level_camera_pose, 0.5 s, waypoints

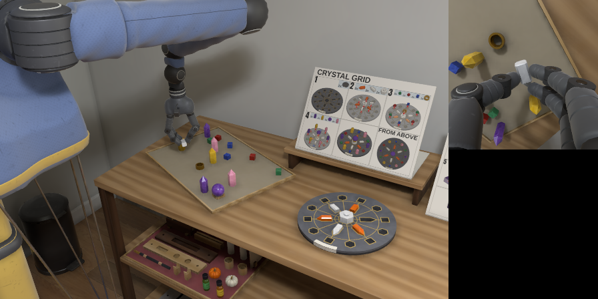R -217 868 1671, 1 100 0, -100 1 9, 11, tips 0 -16 176, 15 17 178, -15 18 177. Base. Camera 981, -3 48 87, 100 7 0
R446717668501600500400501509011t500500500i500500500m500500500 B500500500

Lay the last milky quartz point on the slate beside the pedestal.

R486710638501600499419501558000t500507497i500492497m500496498
